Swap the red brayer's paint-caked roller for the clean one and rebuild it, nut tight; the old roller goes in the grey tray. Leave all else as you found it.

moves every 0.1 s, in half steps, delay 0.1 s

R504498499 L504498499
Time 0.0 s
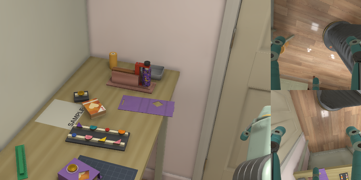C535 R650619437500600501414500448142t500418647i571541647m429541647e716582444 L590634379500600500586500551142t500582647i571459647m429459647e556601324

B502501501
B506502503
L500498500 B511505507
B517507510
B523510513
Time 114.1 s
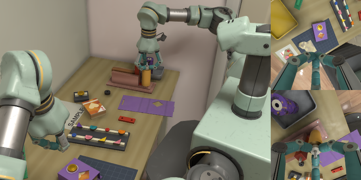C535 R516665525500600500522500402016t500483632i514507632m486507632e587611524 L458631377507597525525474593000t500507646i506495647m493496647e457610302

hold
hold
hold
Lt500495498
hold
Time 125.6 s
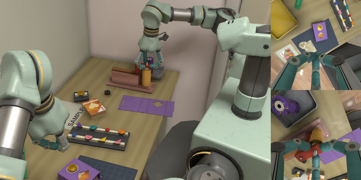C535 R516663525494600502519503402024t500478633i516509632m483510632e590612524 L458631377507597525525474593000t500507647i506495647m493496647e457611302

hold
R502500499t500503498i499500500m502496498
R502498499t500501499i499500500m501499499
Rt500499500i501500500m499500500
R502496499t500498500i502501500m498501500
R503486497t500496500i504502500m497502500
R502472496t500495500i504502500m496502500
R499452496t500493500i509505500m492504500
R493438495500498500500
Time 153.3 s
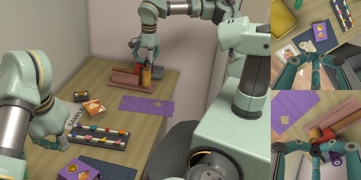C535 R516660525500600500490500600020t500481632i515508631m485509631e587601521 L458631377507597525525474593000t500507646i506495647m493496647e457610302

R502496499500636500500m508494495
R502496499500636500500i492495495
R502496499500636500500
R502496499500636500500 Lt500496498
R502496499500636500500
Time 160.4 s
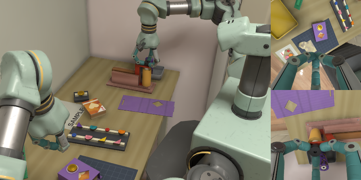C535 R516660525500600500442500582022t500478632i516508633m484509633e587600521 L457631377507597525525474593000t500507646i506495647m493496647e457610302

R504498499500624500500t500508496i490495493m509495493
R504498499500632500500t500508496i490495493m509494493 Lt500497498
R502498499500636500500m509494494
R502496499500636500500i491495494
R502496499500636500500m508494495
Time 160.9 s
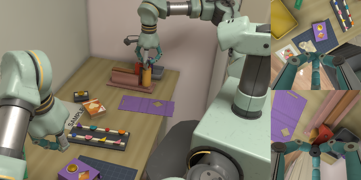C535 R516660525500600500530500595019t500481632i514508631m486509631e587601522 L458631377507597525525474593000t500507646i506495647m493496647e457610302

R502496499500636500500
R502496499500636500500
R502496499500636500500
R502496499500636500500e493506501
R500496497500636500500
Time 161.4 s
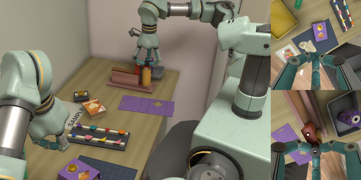C535 R516660525500600500597500525019t500481632i514508631m485509632e587604522 L458631377507597525525474593000t500507646i506495647m493496647e457610302

R502496499500636500500
R502496499499636498500
R502498499499636498500
R502498499499636498500
R502496499502636499500
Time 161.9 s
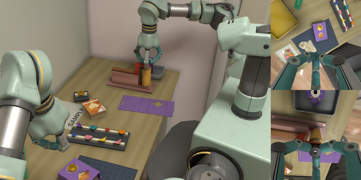C535 R516660525499600500572500431019t500481632i514509631m485509632e587606523 L458631377507597525525474593000t500507646i506495647m493496647e457611302

R502496499502636499500
R502496499500636500500
R502496499500636500500
R503496500499636498500e494510502
R503496500499636498500
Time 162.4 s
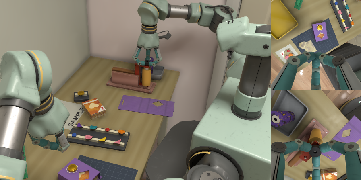C535 R516660525500600500480500402019t500481632i514509632m485510632e587610524 L457631377507597525525474593000t500507646i506495647m493496647e457610302

R503496500500636500500
R503496500500638500500
R503496500500636500500
R503496500500636500500
R503496497500636500500
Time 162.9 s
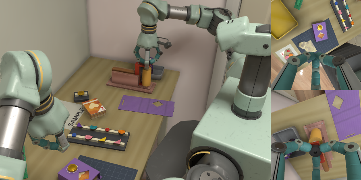C535 R516660525500600500406500465019t500481632i514509632m485510632e586612524 L457631376507597525525474593000t500507646i506495647m493496647e457610302

R503496497500630500500e493508501
R503496497500592500500
hold
hold
R502496499
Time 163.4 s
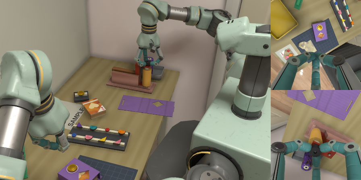C535 R516660525500600500406500534019t500481632i514509632m485510632e586614525 L458631377507597525525474593000t500507646i506495647m493496647e457611302

hold
R502496499500498500500t500505497i494496497m507496496
R503496497500486500500t500502499i498499499m502498499 Lt500496498
R503496497500466500500t500499500i501500500m499500500
R503496497500428500500t500498500i502501500m498501500
R502496499500396500500t500496500i503501500m498502500
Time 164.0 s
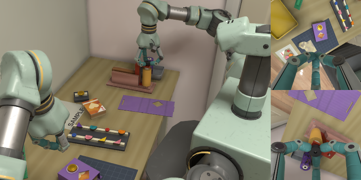C535 R516660525500600500404500528021t500481632i515510632m484510632e586614525 L458631377507597525525474593000t500507646i506495647m493496647e457610302

R502498499498374501500t500496499i503501499m497502499
R502498499500368503500t500497500i503501499
R503498500501364502500m498501500
R502496499501364502500i502501500m498501500
R502498499500364500500i502500501m498500501
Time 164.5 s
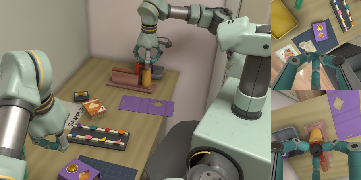C535 R516660525499600500417499444030t500476632i519512632m481512632e587612524 L458631377507597525525474593000t500507646i506495647m493496647e457610302

R502498499500364500500t500500501i502500501
R502498499500364500500
R502496499501364502500
R502496499501364502500
R502496499501364502500e499484496
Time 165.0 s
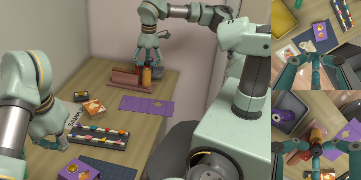C535 R516660525500600500504500400032t500476633i521512633m479512632e587609524 L458631377507597525525474593000t500507646i506495647m493496647e457610302

R502498499500364500500
R502498499500364500500
R502498499500364500500
R502498499501364502500
R502496499501364502500
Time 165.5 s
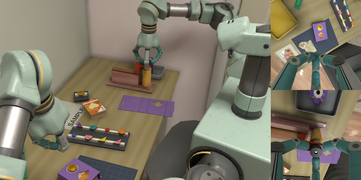C535 R516660525500600500587500451032t500476633i521512633m479512632e587606523 L458631377507597525525474593000t500507646i506495647m493496647e456610302

R503496497500364500500
R503496497500364500500
R502498499500364500500
R502498499498364501500e495482494
R502498499500364500500
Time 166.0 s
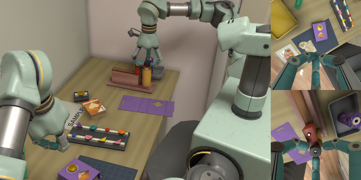C535 R516660525500600500588500548032t500476633i521512633m479512632e587604522 L458631377507597525525474593000t500507646i506495647m493496647e457610302

R502496499501364502500
R502496499501364502500
R502498499500364500500
R502498499500364500500
R502498499500364500500
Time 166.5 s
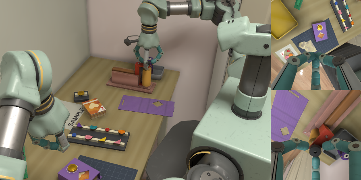C535 R516660525500600500506500600032t500476633i521512633m479512632e587601521 L458631376507597525525474593000t500507646i506495647m493496647e457610302

R502498499500370500500
R502496499500408500500
R502496499500452500500
hold
hold
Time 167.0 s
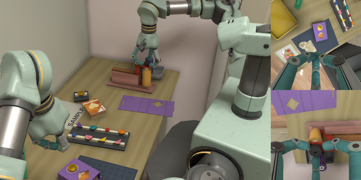C535 R516660525500600500432500574032t500476633i521512633m479512632e587599521 L458631376507597525525474593000t500507646i506495647m493496647e457610302

hold
hold
hold
R502500499
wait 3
R504498499500502500500t500505500i496498500m503498500
R504498499498504501500m504497500
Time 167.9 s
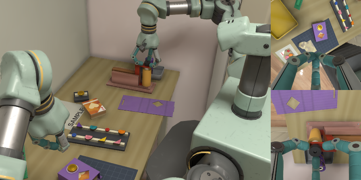C535 R516660525500600500431500573032t500476633i521512633m479512632e587599521 L458631377507597525525474593000t500507646i506495647m493496647e457610302

Rt500505500i495498500
R502498499500504500500t500499500i496498500m504498500
R502498499500514500500i500499500m504498500
R502498499500532500500m504498500
R502498499500568500500t500502499i497498498m502499499
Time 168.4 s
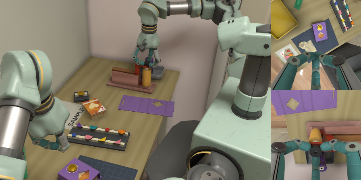C535 R516661525500600500434500575023t500479633i517510633m484509633e587600521 L458631376507597525525474593000t500507646i506495647m493496647e457610302

R502498499500600500500t500506497i492496495m506497495
R503498497500624500500
R502496499500632500500t500506497i492496496m506496496
R502496499500636500500t500507496i492495495m507495495
R502496499500636500500t500508496i490494494m508494494e493504501
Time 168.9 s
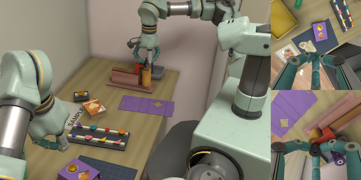C535 R516661525500600500499500600020t500480632i515509632m487509631e587602522 L458631377507597525525474593000t500507646i506495647m493496647e456610302

R502496499499636498500t500509495i489494493m509493493
R502496499499636498500i488493492m511492492
R502496499500636500500t500510494m511492491
R502496499502636499500i489492492
R502496499500636500500
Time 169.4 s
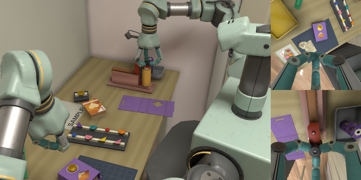C535 R516661525500600500584501554018t500481632i514509631m486508631e587603522 L458631377507597525525474593000t500507646i506495647m493496647e456610302

R502496499499636498500
R502496499500636500500
R500498500499636498500
R502498499500636500500
R502498499499636498500
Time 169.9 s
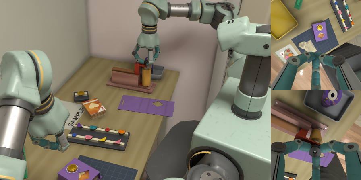C535 R516661525499600500590501457018t500481632i514509631m487508631e587606523 L458631377507597525525474593000t500507646i506495647m493496647e456610302

R503498500499636498500e493504501
R503496500499638498500
R503496500500638500500
R503496500500636500500
R504496502500636500500
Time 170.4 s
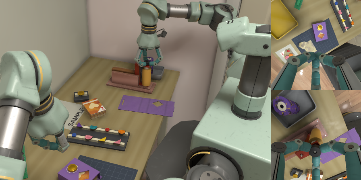C535 R516661525499600500511500401018t500481632i514509631m486508631e587608523 L457631376507597525525474593000t500507646i506495647m493496647e457610302

R504496502499636498500
R504496502499636498500
R504496499499636498500
R504496499500636500500
R504496499500636500500
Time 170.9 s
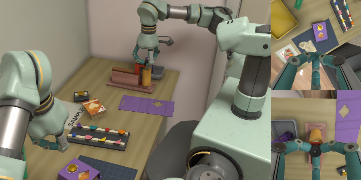C535 R516661525500600500421500438018t500481632i514509632m487509631e586611524 L457631376507597525525474593000t500507646i506495647m493496647e457610302

R503496500500636500500i489491492m510491492
R503494500500630500500
R502494499500592500500
R502494499500548500500
R503496497t500507496i493494495m506494496
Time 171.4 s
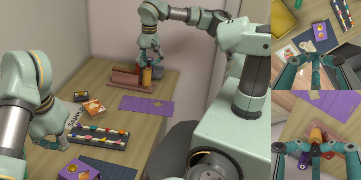C535 R516661525500600500404500528018t500481632i514508632m487508631e586615525 L458631377507597525525474593000t500507646i506495647m493496647e457610302

Rt500508495i491494494m507493495
Rt500509494i490493492m508492493
Rt500510493i488492491m510491492
R502494499500498500500t500508495i491494494m507493494
R502494499500486500500t500503498i497498498m502498498
R502494499500466500500t500499500i501500500m499500500
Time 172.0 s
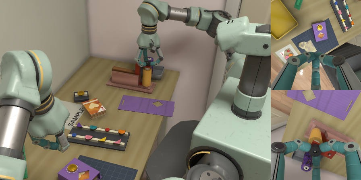C535 R516661525500600500406500534019t500481632i515508632m487509631e586615525 L458631377507597525525474593000t500507646i506495647m493496647e457610302

R503496497501436502500t500498500i502501500m498501500
R503496497501408502500t500497500i503501500m497502500
R503498497500390500500t500496500i503501500m497502500e499480496
R502498499500384500500i504502500m494503500
R502498499500382500500t500499500
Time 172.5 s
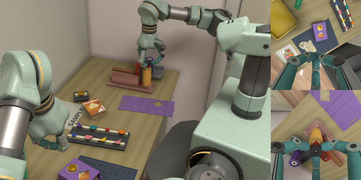C535 R516661525500600500401500485027t500477632i518510633m483510632e586613525 L458631376507597525525474593000t500507646i506495647m493496647e457610302

R502498499501382502500
R502498499501380502500
R502496499501380502500
R502496499500380500500
R502496499500382500500
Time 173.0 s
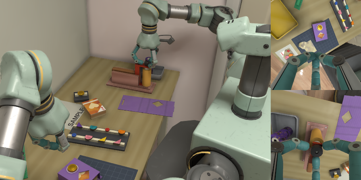C535 R516661525499600500449500414033t500476632i521512633m479513632e587610524 L458631377507597525525474593000t500507646i506495647m493496647e456610302

R502498499500382500500
R502498499500388500500
R502498499501420502500
hold
hold
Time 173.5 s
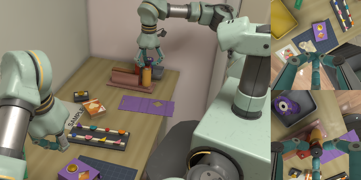C535 R516661525500600500529500404033t500476632i521512633m479513632e587608523 L458631377507597525525474593000t500507646i506495647m493496647e456610302

R503498497500498500500
hold
Rt500505500i496498500m503498500
R502496499500502500500t500506500
R502496499500504500500i496498500m504498501
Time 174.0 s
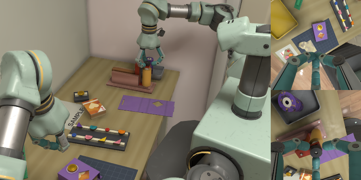C535 R516661525500600500534500406030t500478632i520511633m480512632e587608523 L458631377507597525525474593000t500507646i506495647m493496647e456610302

Rt500504500i496498500m504498501
R502496499500504500500i496498500m504497500
R502498499500514500500t500498500i496497500m500500499
R502498499500532500500t500502497i495497496m505497496
R502498499500564500500t500506495i490495493m510494493
